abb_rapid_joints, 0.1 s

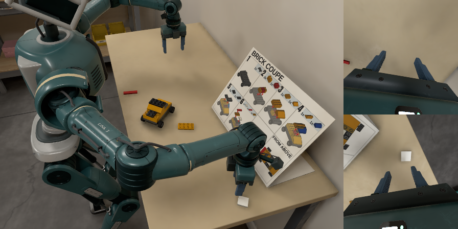R joints 104 67 -113 79 -83 81 32, 483 -470 930, 0 0 -100, -36 -93 0, 54. L joints 101 51 -100 91 96 -88 131, 502 282 972, 1 1 -100, 100 2 1, 78. Torso joints 379. Base. Camera 163 -866 1661, 20 70 -69, 96 -28 -1
T_ROB_R: MoveAbsJ [104.1,66.6,-113.0,79.1,-82.6,81.2,32.1], vmax, fine, tool0;
T_ROB_R: g_MoveTo 54.4;
T_ROB_L: MoveAbsJ [100.7,50.8,-100.4,91.5,95.9,-87.8,131.3], vmax, fine, tool0;
T_ROB_L: g_MoveTo 77.8;
Set_torso [379.1];
Set_base [0.0,0.0,0.0];

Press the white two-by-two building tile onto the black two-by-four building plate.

T_ROB_R: MoveAbsJ [101.8,65.0,-112.8,71.7,-81.5,79.9,37.3], vmax, fine, tool0;
T_ROB_L: MoveAbsJ [100.7,50.8,-100.4,91.5,96.0,-87.8,131.3], vmax, fine, tool0;
Set_base [0.0,-0.1,0.0];
